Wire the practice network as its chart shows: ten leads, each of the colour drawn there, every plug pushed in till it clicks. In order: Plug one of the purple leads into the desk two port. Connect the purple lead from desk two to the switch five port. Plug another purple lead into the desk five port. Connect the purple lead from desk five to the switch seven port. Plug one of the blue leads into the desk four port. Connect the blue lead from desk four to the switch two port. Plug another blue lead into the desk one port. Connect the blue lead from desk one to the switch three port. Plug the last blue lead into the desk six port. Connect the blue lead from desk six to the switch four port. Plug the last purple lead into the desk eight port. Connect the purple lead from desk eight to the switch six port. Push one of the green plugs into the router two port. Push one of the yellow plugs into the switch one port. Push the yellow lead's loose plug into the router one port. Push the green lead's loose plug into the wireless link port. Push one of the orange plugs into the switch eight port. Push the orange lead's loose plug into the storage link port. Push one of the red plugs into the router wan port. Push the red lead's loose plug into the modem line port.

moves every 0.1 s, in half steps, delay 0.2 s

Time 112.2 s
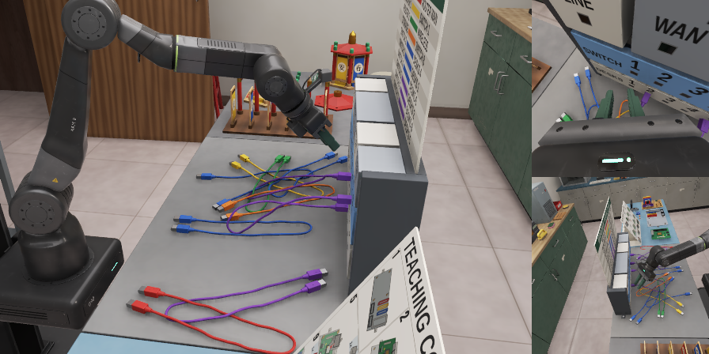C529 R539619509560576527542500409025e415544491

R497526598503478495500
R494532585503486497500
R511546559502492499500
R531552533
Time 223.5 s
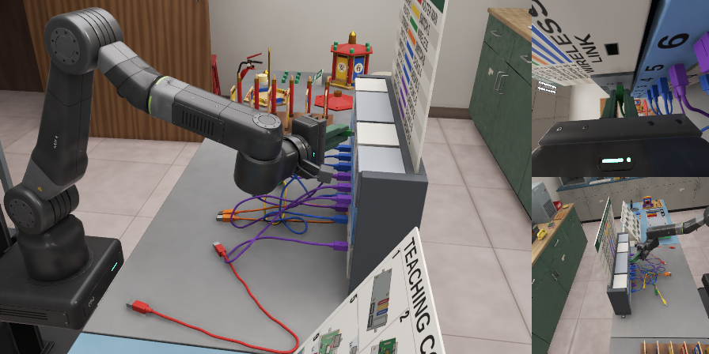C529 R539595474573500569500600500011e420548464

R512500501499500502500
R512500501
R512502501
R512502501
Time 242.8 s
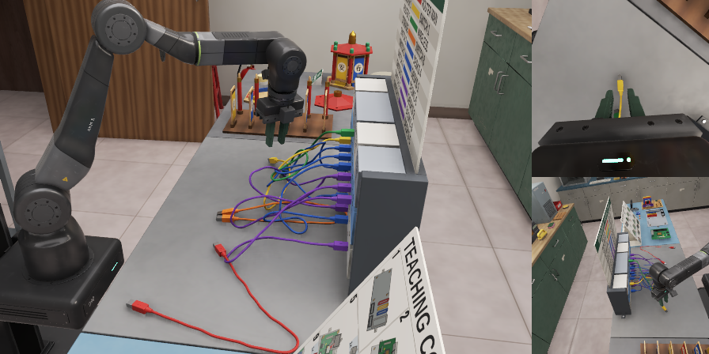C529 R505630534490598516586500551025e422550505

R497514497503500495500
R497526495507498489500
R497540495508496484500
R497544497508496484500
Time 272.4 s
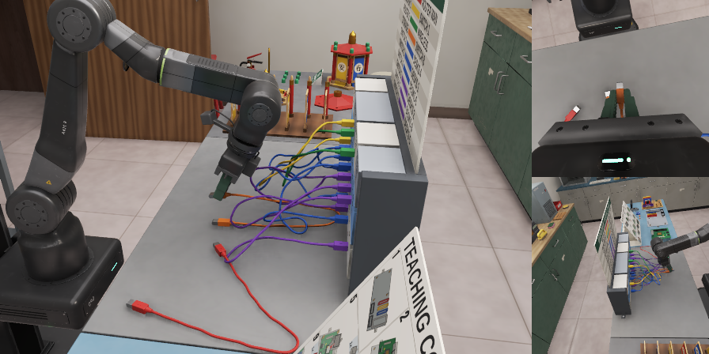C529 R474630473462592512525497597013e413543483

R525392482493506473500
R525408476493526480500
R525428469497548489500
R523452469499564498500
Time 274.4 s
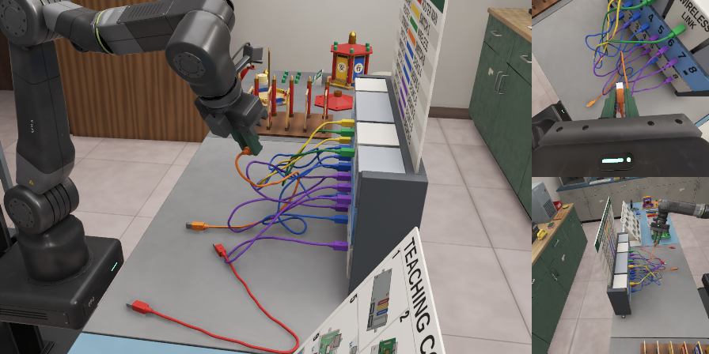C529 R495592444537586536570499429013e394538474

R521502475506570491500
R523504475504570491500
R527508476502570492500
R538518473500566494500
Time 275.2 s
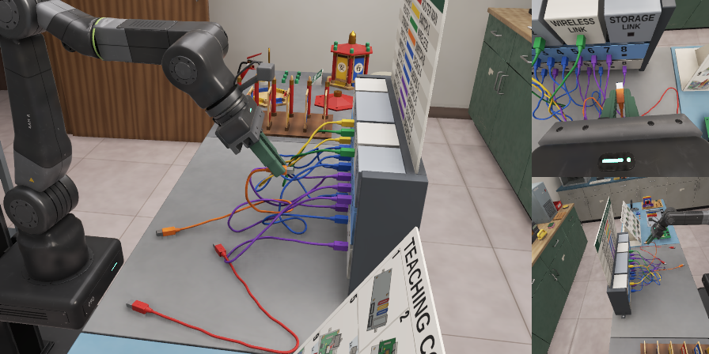C529 R508598433561579493488500401013e389537478

R574562486501500498500
R556544492
R535526495
R515512500
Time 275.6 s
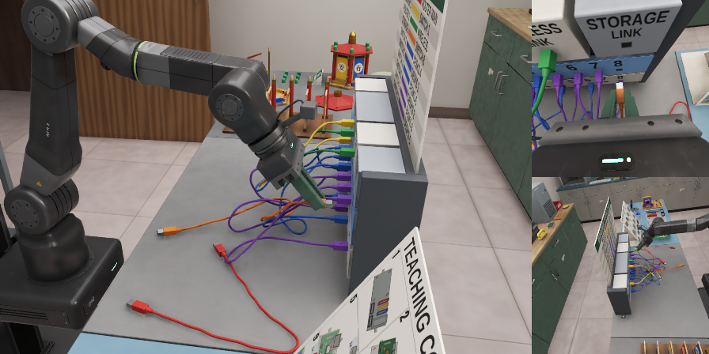C529 R526612429561579491486500401013e407541474

hold
hold
R498498499
hold
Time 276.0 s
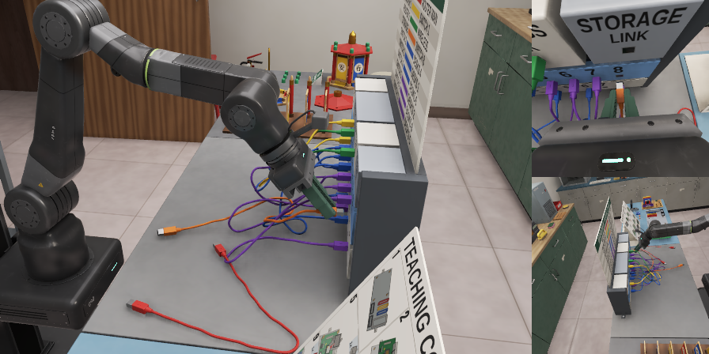C529 R529614429561579491486500401013e412543472

hold
R500498500499500502500
R504496499499500504500
R506496500501500504500
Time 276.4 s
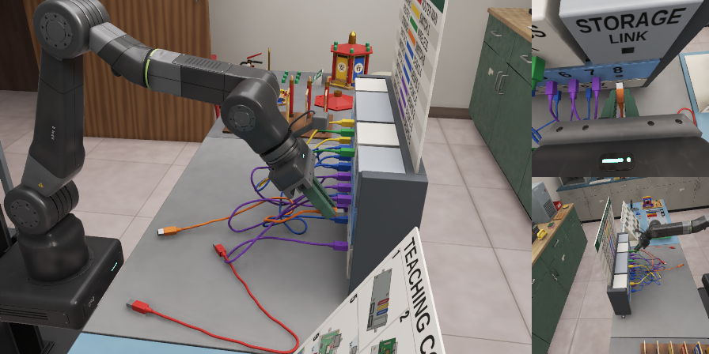C529 R529614428561579491486500401013e412543472

R508496500501500504500
R509496498501500504500
R509498498
R509498498
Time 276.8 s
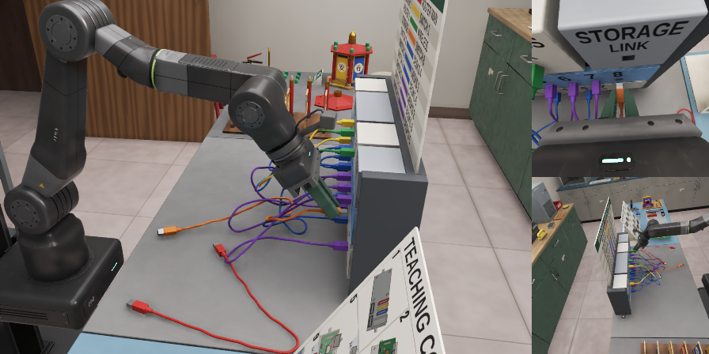C529 R531614428558581492486500401013e415545472

R508498500
R510498501
R513498499
R513498499
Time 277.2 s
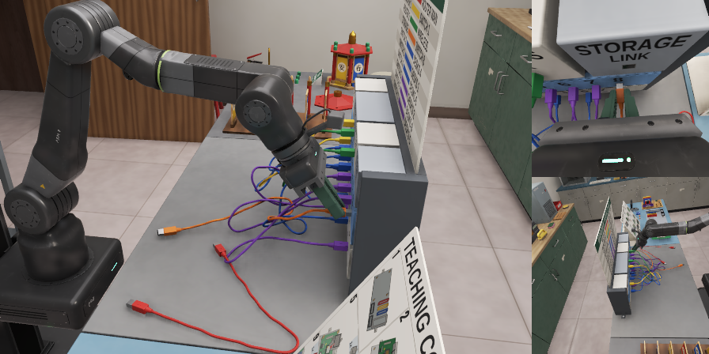C529 R533614428557582492486500401013e417546471

R511498499
R513500499
R513500497
R515500498
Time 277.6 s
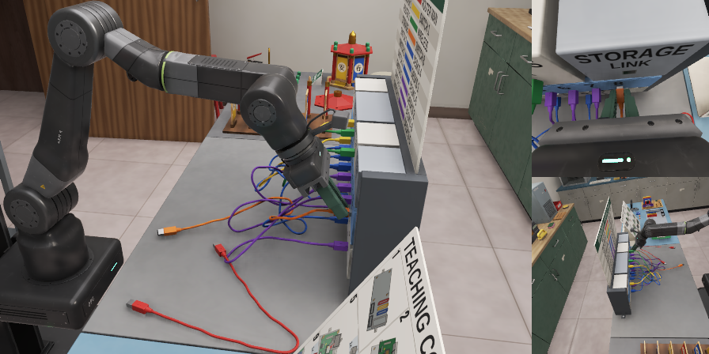C529 R534614427557582492486500401013e419547471

R513500499
R513500499
R515500498
R517500498
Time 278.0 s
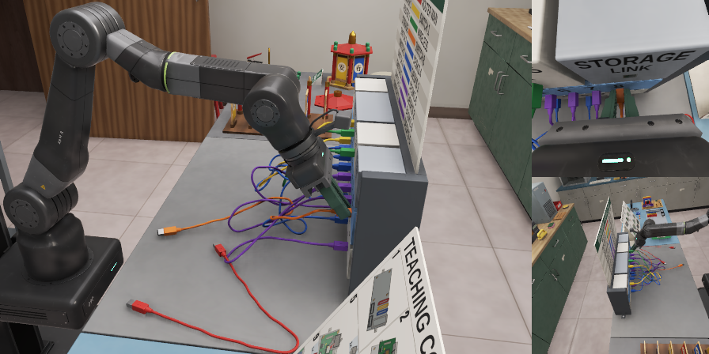C529 R535614427557582492486500401013e420547471

R519500497
R521502497
R519500497
R515500498
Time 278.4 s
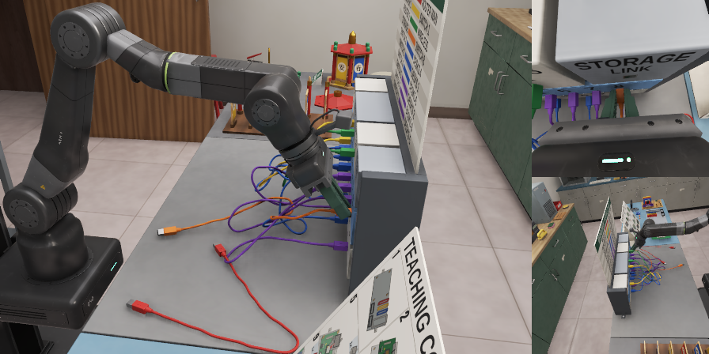C529 R535614427556583492486500401013e421547471

R511500499
R504500499
R500500500
R498498501
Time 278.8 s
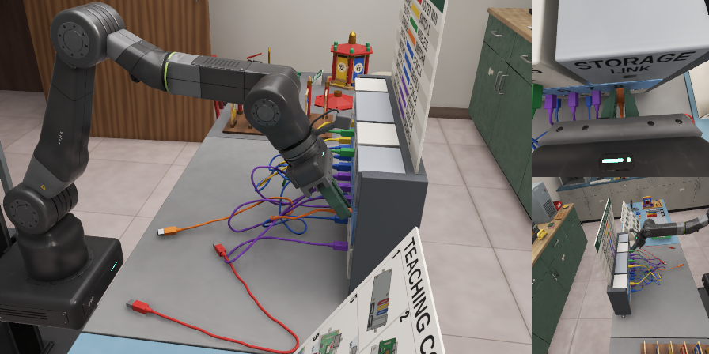C529 R535614427556582492486500401013e420547471

hold
hold
R498498501500500500510
hold
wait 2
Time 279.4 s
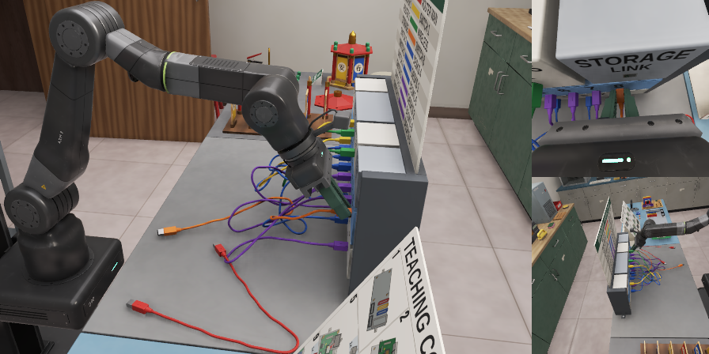C529 R535614427557582492486500401013e419547471

R494492500
R485478502
R474458506
R461430508
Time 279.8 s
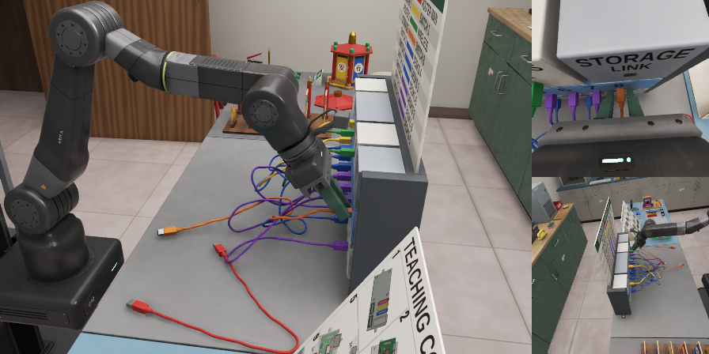C529 R534613427557582492486500401023e418546471

R447412513500506500500
R437406519498522501500
R432420523497538503500
R432448523497554505500
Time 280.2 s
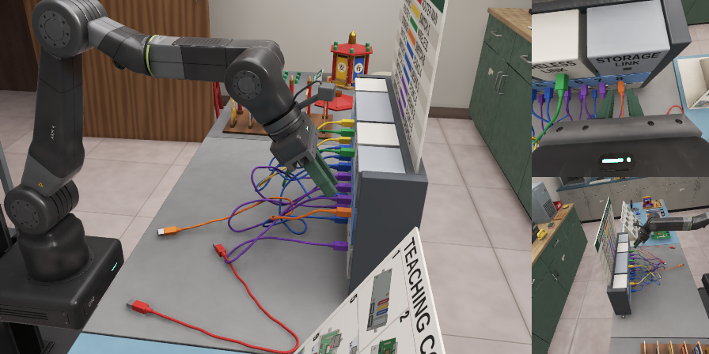C529 R527600429557581491484500401023e410542473

R434476522498566506500
R441498522498570506500
R441510522498570506500
R443514522498570508500
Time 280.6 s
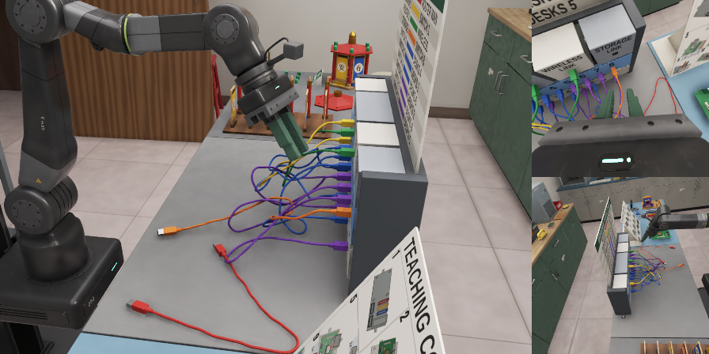C529 R513589434547583470450497414023e398538480

R443514522500572508500
R443516520504572507500
R443514520506570508500
R443514520508570508500
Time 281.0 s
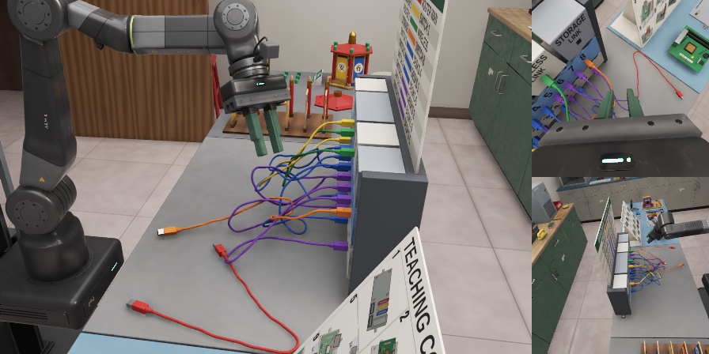C529 R501591438522584451414493450023e398538483

R443514520511570507500
R443514522515570506500
R445512521518568503500
R445512521521568499500
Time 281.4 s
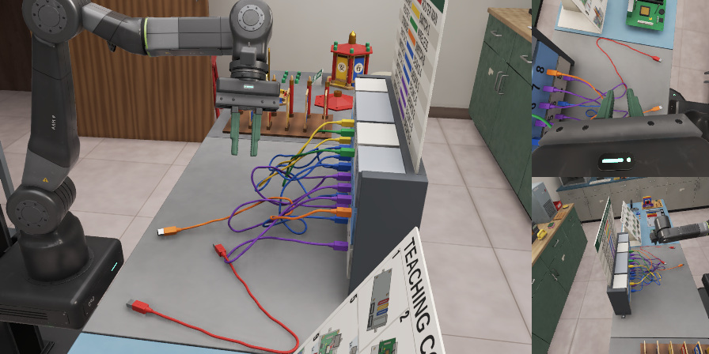C529 R487594443488588453401489505023e404540484

R445510519521568497500
R445510521519568497500
R445514521518568496500
R443518520514570495500
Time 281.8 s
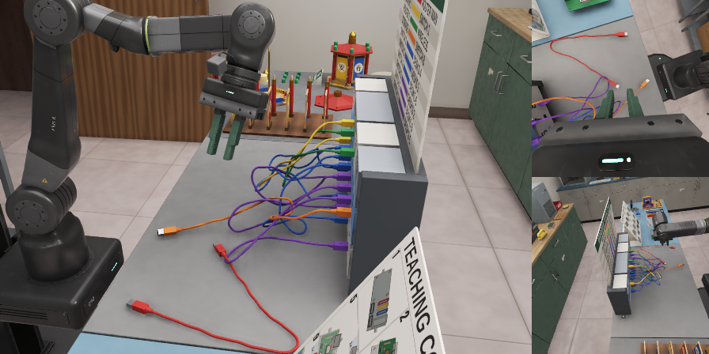C529 R477597447472592474412486545023e404540482

R443530520509568496500
R440552524506566502500
R440574524502558509500
R443588520498538516500
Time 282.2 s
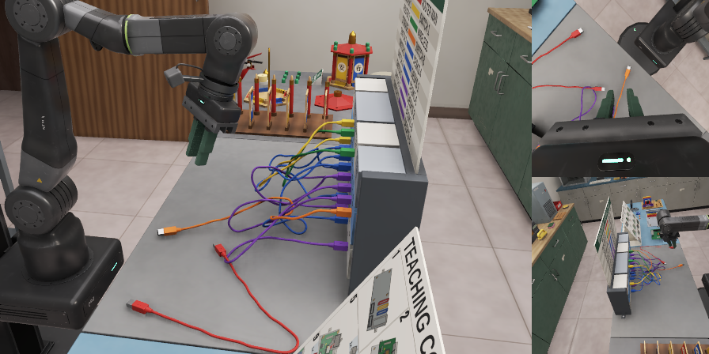C529 R464603452468595501449482584023e394537480

R454598517495518519500
R470602513495504519500
R483594508495498517500
R493570502
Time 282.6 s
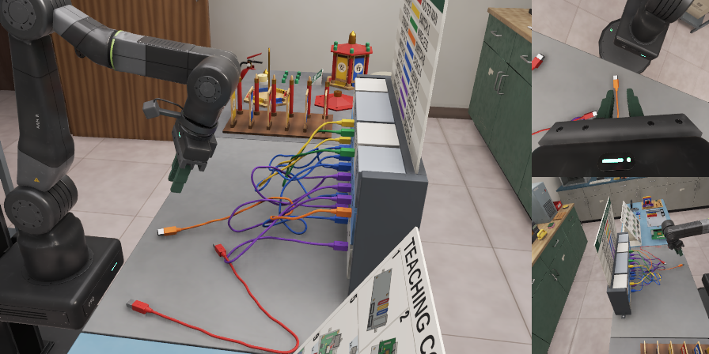C529 R454620456460591509473479594023e394537480

R498544499
R498520499498500499500
hold
R498498501500500500500
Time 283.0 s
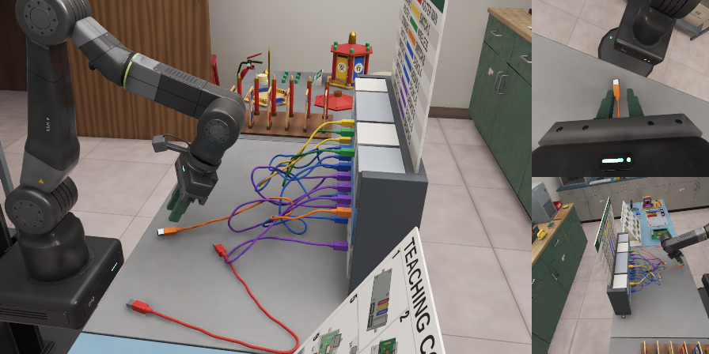C529 R452635457453588507474479594023e403540479

hold
R498502499
R494512498502500501500
R492524498504502501500
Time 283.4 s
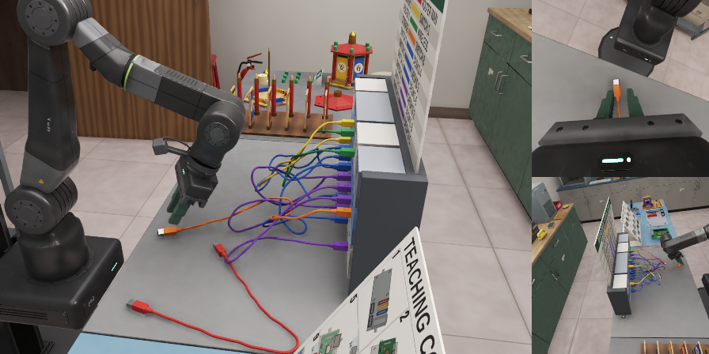C529 R452636457453588506474479594023e403540479

R492532498506502502500
R494532498
R496524499502500499500
R498514499501500498477
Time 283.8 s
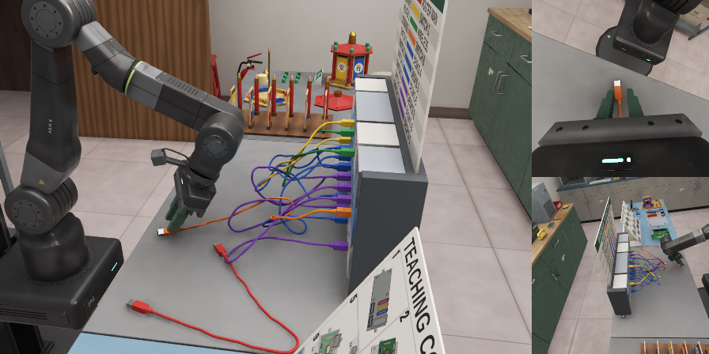C529 R450642456452587509475476594023e406541478

R498504499
R498500499500500500500
hold
hold
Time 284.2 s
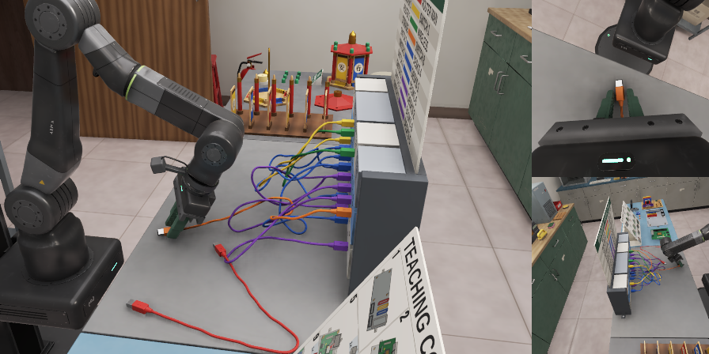C529 R450644456452587510475476594023e407541478

hold
R500494500
R504478499
R511458497500496500500
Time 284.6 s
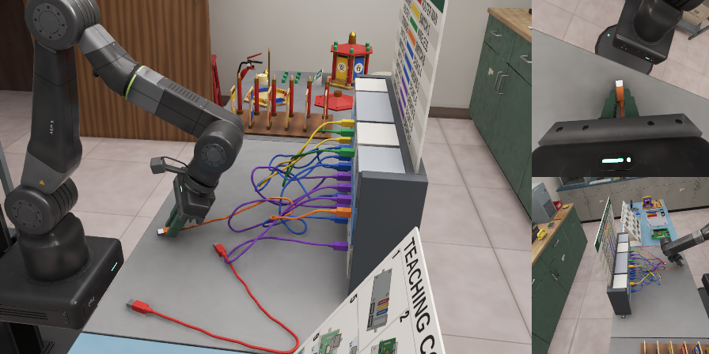C529 R450644456452587510475476594013e407541478

R520434489498484499500
R530420481498468499500
R536422474496450499500
R538430473494438498500
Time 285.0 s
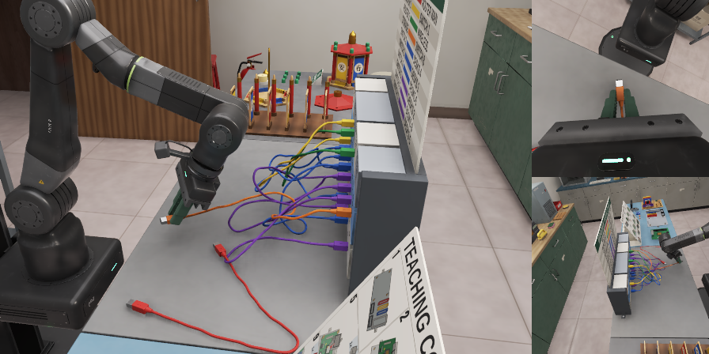C529 R454634454452588505467477592013e405540479

R538438473495432497500
R536444474495432497500
R538446473495432495500
R543450472497432495500
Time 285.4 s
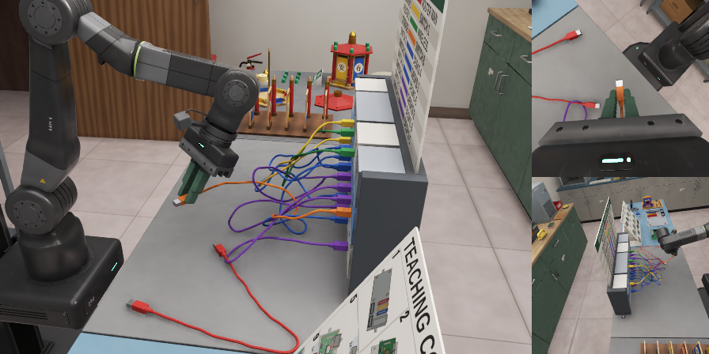C529 R462619448457588481430480568013e403540481

R546452473497432495500
R548454473498432493500
R550458474498432493500
R552462474500432494500
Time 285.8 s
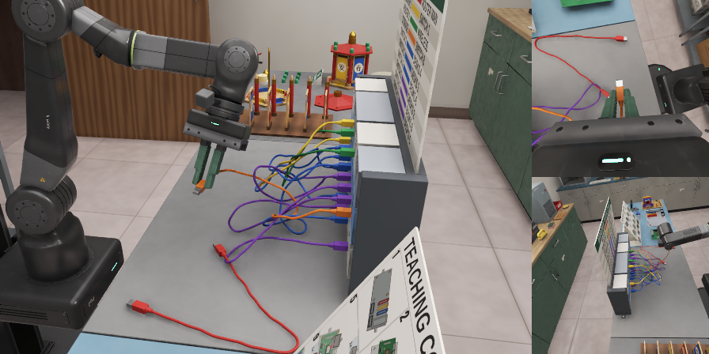C529 R472609443475589462405484526013e399538483

R554464475500432494500
R556464475502432492500
R559468478502432492500
R561470479502432494500
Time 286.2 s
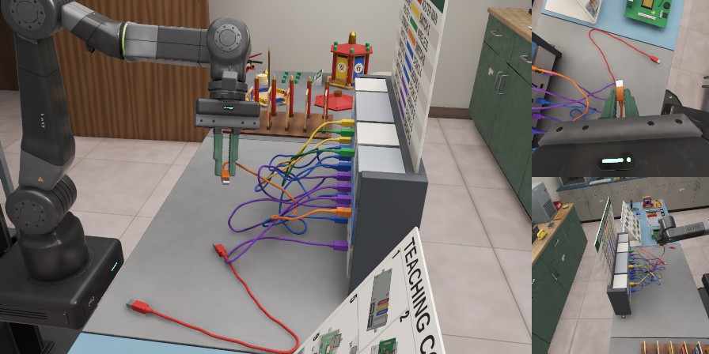C529 R483601437500589455403489477013e395537482

R561474479503432495500
R564476477503432495500
R565478480503430495500
R567482480505430495500
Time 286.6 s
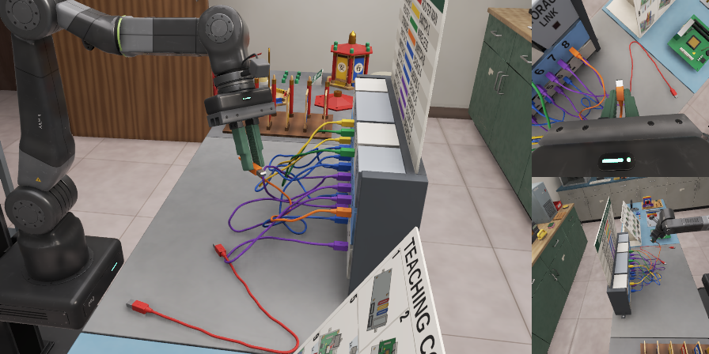C529 R497595432525590464426494433013e394537481

R572486479505432495500
R580494480505438497500
R586506481502452499500
R581516484502470499500
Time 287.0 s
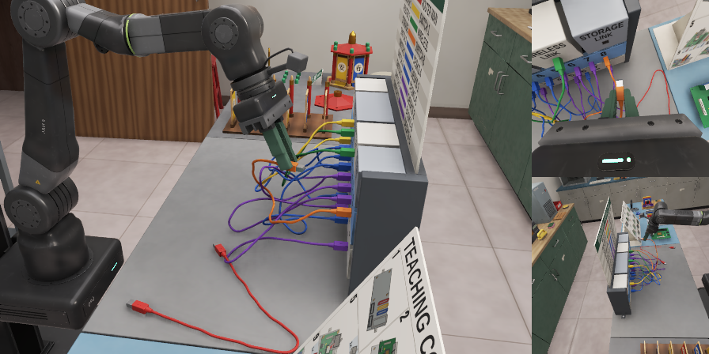C529 R512591428541590484467498405013e402540476

R561518489501486498500
R535514495
R513504499500500500500
hold
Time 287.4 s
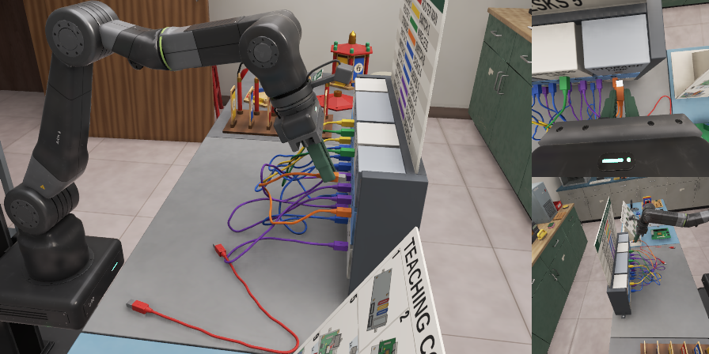C529 R527595425543590494486500401013e418546470

R498498501
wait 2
R502498499499500498500
R506500500499500496500
R508500500
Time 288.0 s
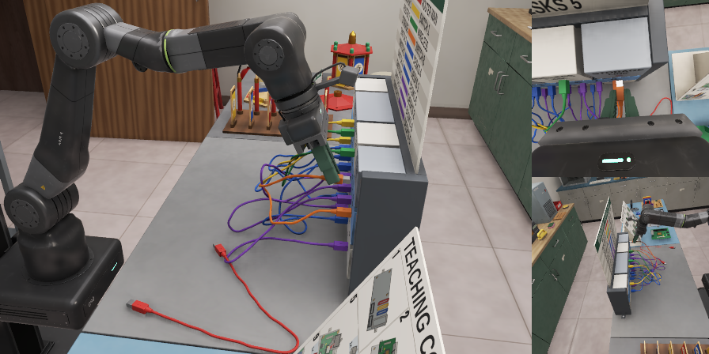C529 R528595425543590494486500401013e420547469

R509498498
R511498499
R511500499
R511500499
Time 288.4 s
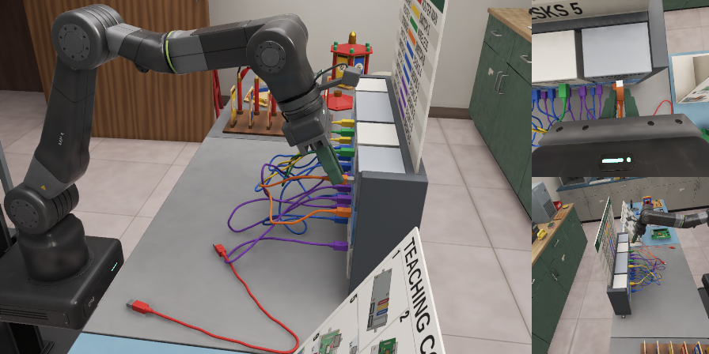C529 R530595424545589494486500401013e421548469

R513500499
R511500499
R511500499
R513500499
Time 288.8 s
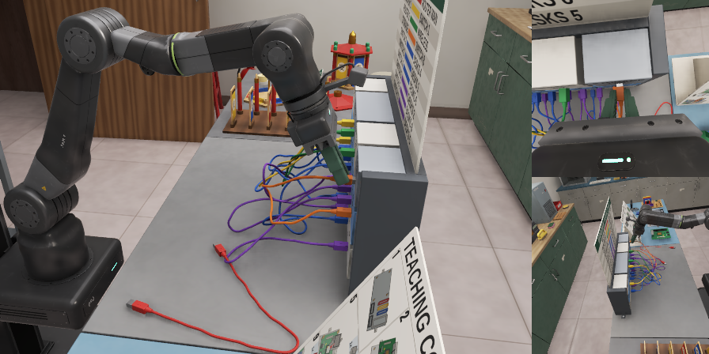C529 R532595424544590494486500401013e424550468

R513500499
R511500499
R513500499
R515502500
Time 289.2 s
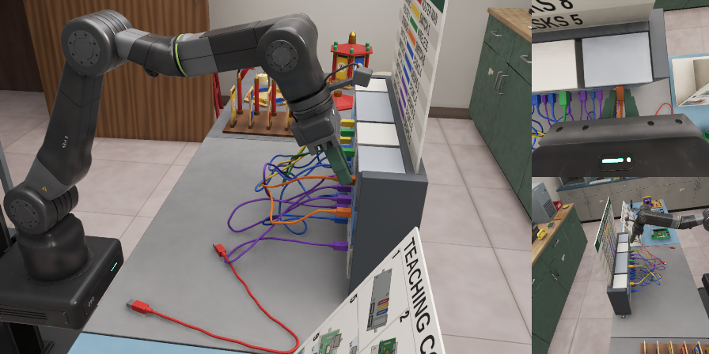C529 R534595424544590494486500401013e425550468

R517502498
R519502499
R521502497
R519502497
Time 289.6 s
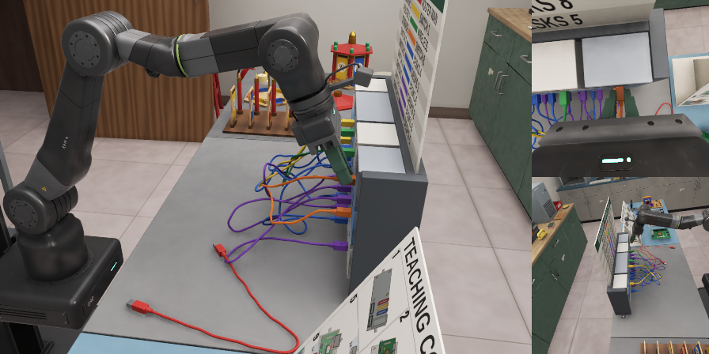C529 R534595424543590494486500401013e426551468

R515502498
R511502499
R506500500
R502500501
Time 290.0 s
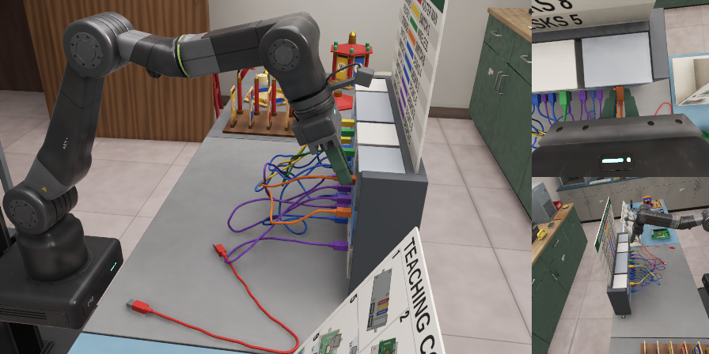C529 R533595424543590494486500401013e426551468

R498500501
hold
hold
R498500501500500500510
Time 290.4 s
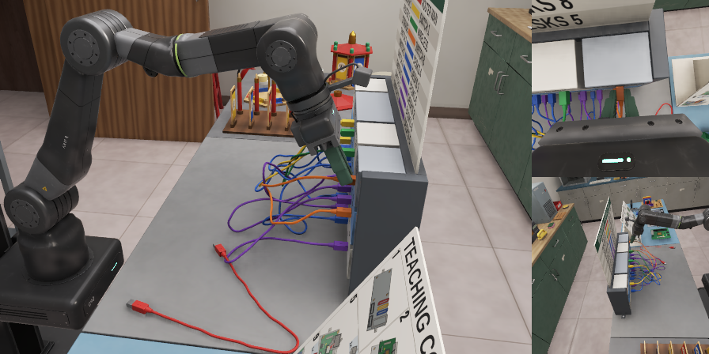C529 R534595424544589494486500401013e424550468

hold
hold
hold
R496494501
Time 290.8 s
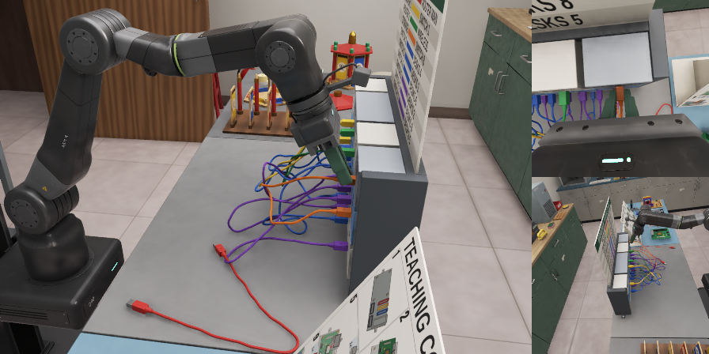C529 R533596424545589494486500401022e424550469

R485484502
R467476502501498502500
R442476493501488513500
R427486485500476523500
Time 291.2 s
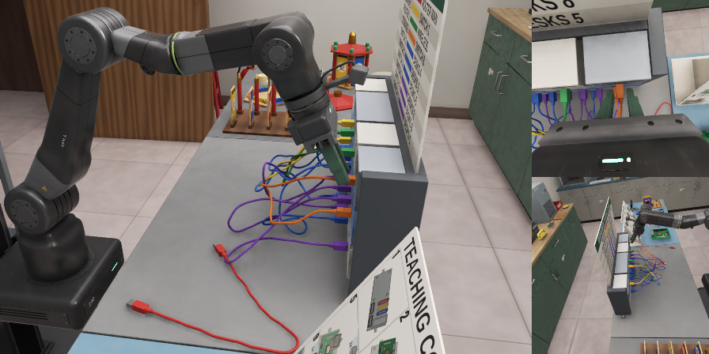C529 R532594424545589494486500401023e423549469

R433498480499460527500
R445506479499448529500
R455514482496442530500
R459516483492440529500
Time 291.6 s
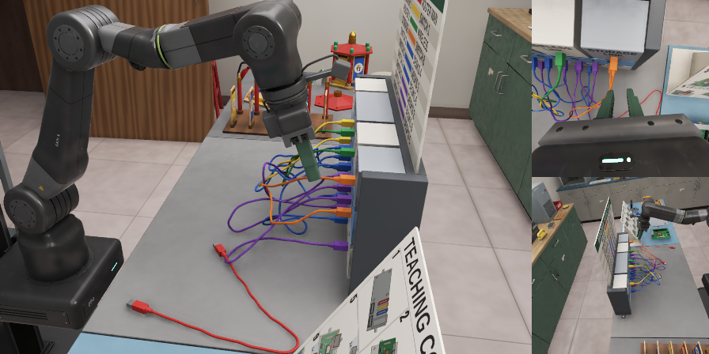C529 R518592421531595502508499400023e420548467

R458518485489440526500
R458520487488438522500
R459524491489436518500
R458528493491436512500
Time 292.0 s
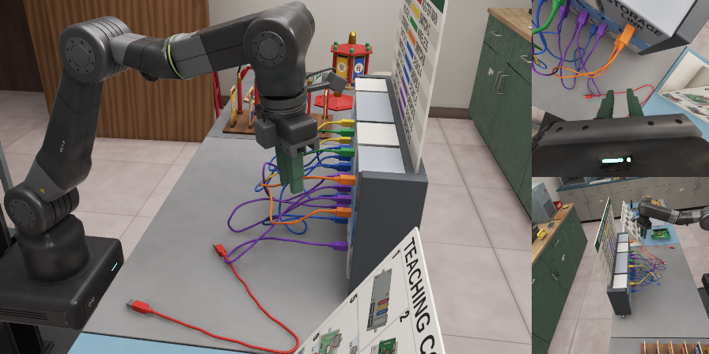C529 R510596417509599504550499414023e426552462

R460532496492436508500
R463534501493436504500
R468536504496434501500
R469538506500434500500
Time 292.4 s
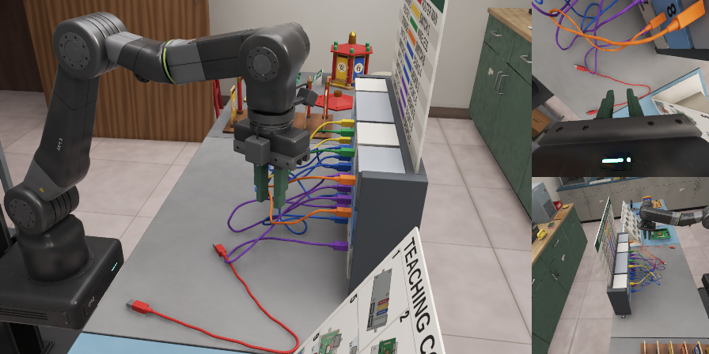C529 R501602415500600500584500446023e423550463

R469540506502434501500
R473540507506434500500
R477542508508434500500
R479544509510436501500
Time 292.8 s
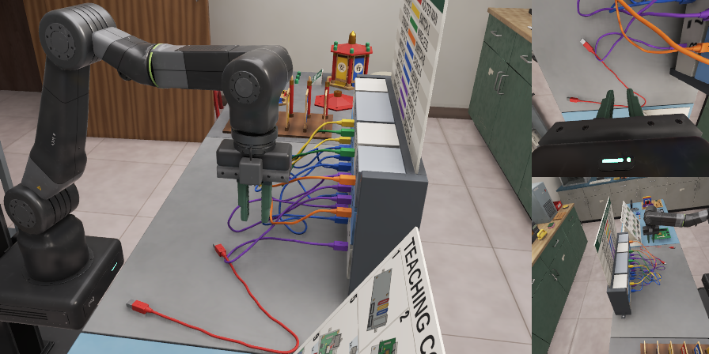C529 R494612417500600501600500498023e416546465

R479546509512436503500
R481554508514440504500
R485570509511452505500
R489576510507466504500
